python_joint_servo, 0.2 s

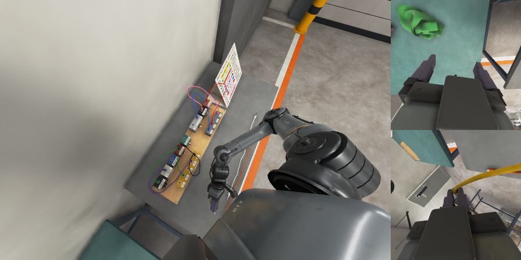R joints 16 46 -80 118 -50 -7 124, 45 -21 215, -51 66 -56, -9 -69 -72, 13. L joints -2 3 67 102 13 -104 -79, 166 627 222, 0 0 -100, 0 -100 0, 94. Torso joints 728. Base. Head -45 68. Camera 200 -40 976, 26 -26 -93, -71 -71 0
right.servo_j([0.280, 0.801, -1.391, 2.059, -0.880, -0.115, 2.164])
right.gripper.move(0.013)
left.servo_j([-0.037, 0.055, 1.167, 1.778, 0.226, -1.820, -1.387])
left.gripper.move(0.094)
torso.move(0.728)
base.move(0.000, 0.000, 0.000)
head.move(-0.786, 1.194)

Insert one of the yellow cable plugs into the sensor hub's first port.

right.servo_j([0.328, 0.791, -1.378, 2.073, -0.884, -0.141, 2.061])
right.gripper.move(0.000)
